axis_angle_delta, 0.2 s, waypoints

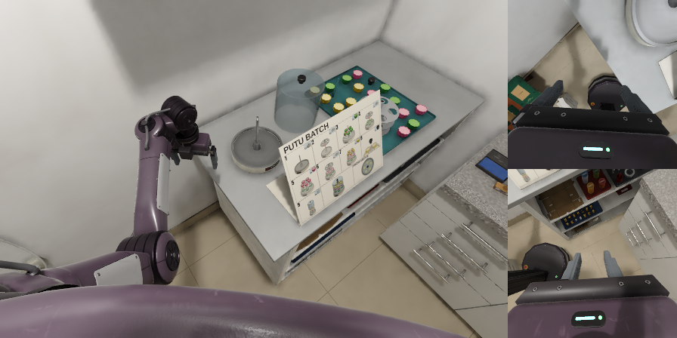R 203 -558 219, 50 19 -85, 35 -94 0, 42. L 543 244 162, 0 0 -100, 0 -100 0, 110. Base. Head 7 56. Camera 123 7 799, 55 7 -83, 13 -99 0

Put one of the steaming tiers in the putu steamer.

right position: 0.0 0.0 0.0
left position: 0.0 0.0 0.0
base: -0.3 -4.6 5.6
